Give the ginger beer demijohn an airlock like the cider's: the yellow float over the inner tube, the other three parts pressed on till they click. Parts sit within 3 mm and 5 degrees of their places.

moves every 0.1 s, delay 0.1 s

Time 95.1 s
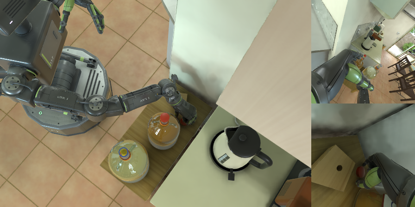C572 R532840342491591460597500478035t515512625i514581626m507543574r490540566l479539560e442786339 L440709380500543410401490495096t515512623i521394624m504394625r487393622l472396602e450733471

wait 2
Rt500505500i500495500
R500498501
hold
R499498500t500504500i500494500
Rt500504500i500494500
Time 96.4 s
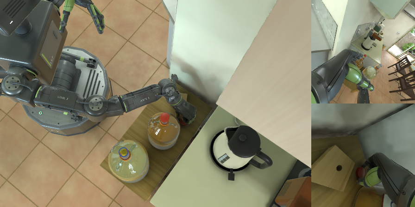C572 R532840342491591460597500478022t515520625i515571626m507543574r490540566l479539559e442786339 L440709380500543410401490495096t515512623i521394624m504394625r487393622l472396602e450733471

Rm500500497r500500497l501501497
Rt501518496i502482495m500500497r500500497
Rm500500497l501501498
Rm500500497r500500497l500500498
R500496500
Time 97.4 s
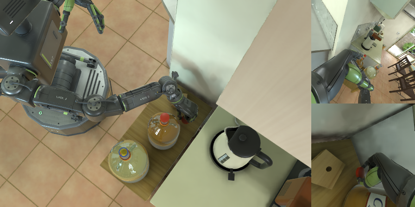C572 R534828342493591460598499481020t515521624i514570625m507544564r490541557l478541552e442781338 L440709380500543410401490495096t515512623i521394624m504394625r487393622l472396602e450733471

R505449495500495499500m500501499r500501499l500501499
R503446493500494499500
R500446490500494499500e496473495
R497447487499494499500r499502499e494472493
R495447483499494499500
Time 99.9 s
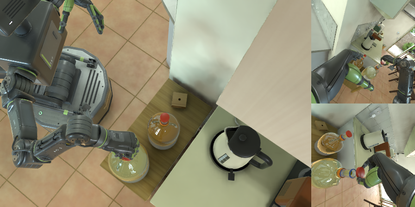C572 R476747290511591461597500526021t515521624i514570625m507545563r489543556l478542551e396752290 L440709379500544410401491495096t515512623i521394624m504394625r487393622l472396602e450733471

hold
Rt500518496i503482495
hold
R500499502
hold
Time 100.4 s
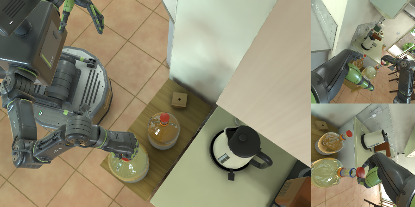C572 R476747290510591461597500526021t514521624i515570625m507545563r489543556l478542551e395752290 L440709380500544410401490495096t515512623i521394624m504394625r487393622l472396602e450733471

hold
hold
R495499505
R491500509
R491502508
R494504506
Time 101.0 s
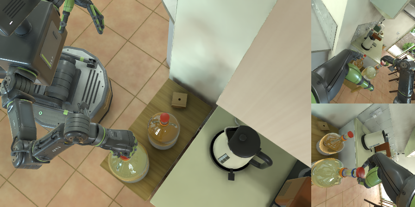C572 R475748291510591461597500526021t514522624i515570625m507545563r489543556l478542551e394753289 L440709379500544410401490495096t515512623i521394624m504394625r487393622l472396602e450733471

hold
R499500502
hold
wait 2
R499498501
R498498501
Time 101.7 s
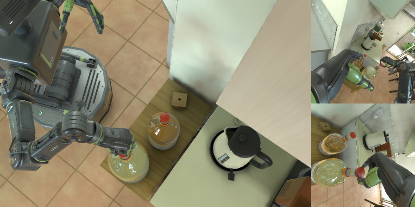C572 R473749293510591461597500526021t514522624i515570625m507545563r489543556l478542551e393754288 L440709379500544410401490495096t515512623i521394624m504394625r487393622l472396602e450733471

R498499501t503518496
R499501501
R500503501
R500504501
R500505501
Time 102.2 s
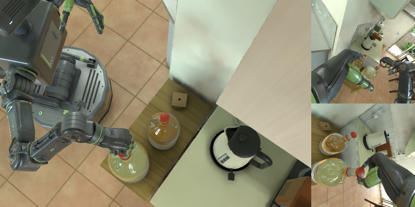C572 R472750293510591461597500526021t515521624i515570625m507545563r489543556l478542551e392755288 L440709379500544410401491495096t515512623i521394624m504394625r487393622l472396602e450733471

R500505501
R499505501
R500498501
R500496501
hold
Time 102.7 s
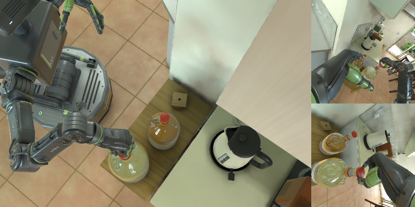C572 R473752293510591461597500526021t514521624i515570625m507545563r489543556l478542551e392756287 L440709379500544410401491495096t515512623i521394624m504394625r487393622l472396602e450733471

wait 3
Rt501514498i502486497
Rt501505499i501495499
Rt500499500i500501500
R499499501t500497500i500503500
Rt500495500i500505500
Rt500494500i500507500m500499505r500498504l501498503
Rt500497500i500505500m500498507r500499504l500499503
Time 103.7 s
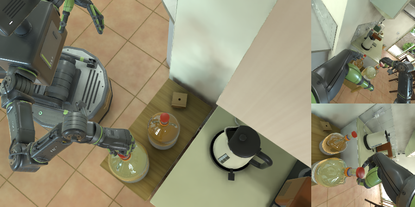C572 R472751293510591461597500526026t514518624i515574625m507545563r489543556l478542551e392756287 L440709380500544410401490495096t515512623i521394624m504394625r487393622l472396602e450733471

Rt501499500m500498507r500498507l501498505
R501497501501500500500m500500506r500500504l500499503
R504490501504500501500r500500503
R509483502507500502500m499501503r500500502l500500502
R516487504508500502500r500500502
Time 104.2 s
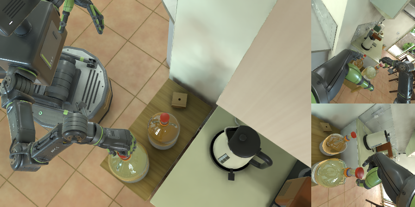C572 R473750293510592463597500526030t515515624i515578625m507543572r490541563l478540556e393755288 L440709379500544410401491495096t515512623i521394624m504394625r487393622l472396602e450733471

R520495505508500502500r500500502
R514499504505500501500l501500502
Rr500499501
hold
Rr500499501
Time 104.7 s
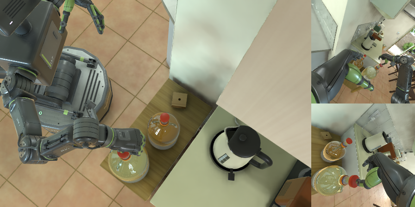C572 R480747295507596474597500526031t515515624i515579625m506543574r490541565l478539559e401751293 L440709379500544410401490495096t515512623i521394624m504394625r487393622l472396602e450733471

R500499501
R500501501
R500503501
R499504501
R499505501
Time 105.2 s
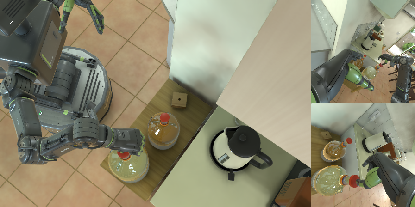C572 R480748295507596473597500526031t515515624i515579625m506543574r490540566l479539559e400752293 L440709379500544410401490495096t515512623i521394624m504394625r487393622l472396602e450733471

R500504501
R501506500
R501508499
R501510499
R502512498t503501501
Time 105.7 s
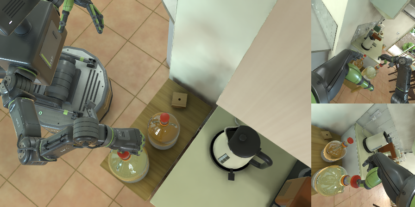C572 R480749295507596473597500526031t513515624i515579625m506543574r490540566l479539559e400753292 L439709380500543410401491495096t515512623i521394624m504394625r487393622l472396602e450733471

R502514497t505501501
R502516496t506501501
R503518496t507501501
R504520495t509500501
R504523494t511500501
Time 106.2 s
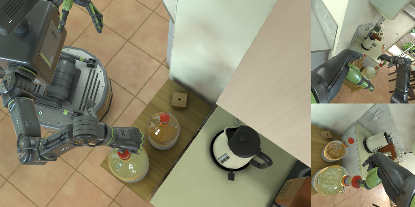C572 R479750296507596472597500526030t509515624i515579625m506543574r490540566l479539559e400753292 L439709380500543410401491495096t515512623i521394624m504394625r487393622l472396602e450733471

R504525493t513501502
R502501497501500500500t515502502
R502501496501500500500t517502502
Rt515501501
hold
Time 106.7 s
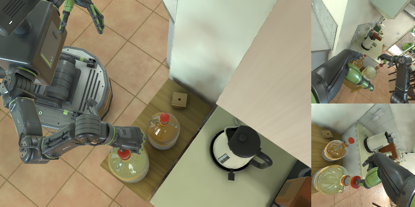C572 R480749296506596472596502526031t516515625i515579625m506543574r490540566l479539559e401752293 L440709379500544410401490495096t515512623i521394624m504394625r487393622l472396602e450733471

hold
Rt508501500
R501499502500500500500
R500486504499500500500t507500500
R496474508
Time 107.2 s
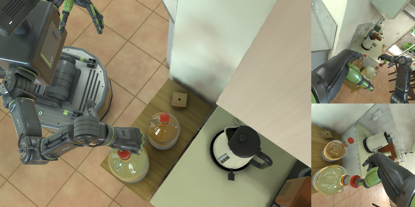C572 R480749296506596472596502527030t520516625i515579625m506543574r490540566l479539559e401752293 L440709379500544410401491495096t515512623i521394624m504394625r487393622l472396602e450733471

R488471513499500499500t494499500
R480474517t492499499
R475476521
R473477523t496500499
R475479522t498500500e490486502
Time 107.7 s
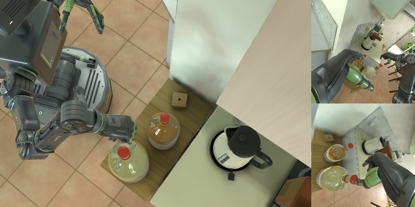C572 R472736303507595471596501527030t517515624i515579625m506543574r490540566l479539559e401745296 L440709380500544410401490495096t515512623i521394624m504394625r487393622l472396602e450733471

R480483519e488486502
R484486514e488486502
R489490510e491490502
R495495505e495495501
R499499502
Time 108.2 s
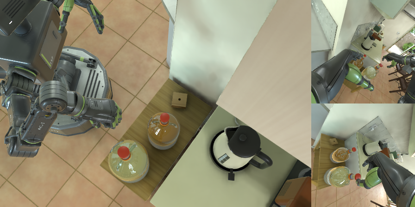C572 R462727312507595471596501527030t515515624i515579625m506543574r490540566l479539559e395738297 L440709380500544410401491495096t515512623i521394624m504394625r487393622l472396602e450733471

hold
hold
hold
hold
hold
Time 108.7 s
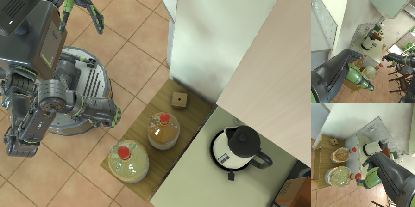C572 R462727312507595471596502527030t515515624i515579625m506543574r490540566l479539559e395738297 L440709379500544410401491495096t515512623i521394624m504394625r487393622l472396602e450733471

hold
hold
hold
hold
hold
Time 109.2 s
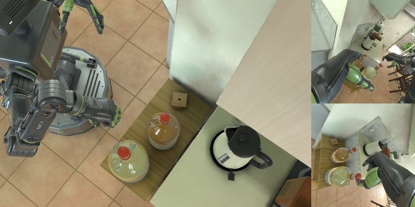C572 R462727312507595471596502527030t515515624i515579625m506543574r490540566l479539559e395738297 L440709379500544410401491495096t515512623i521394624m504394625r487393622l472396602e450733471

done
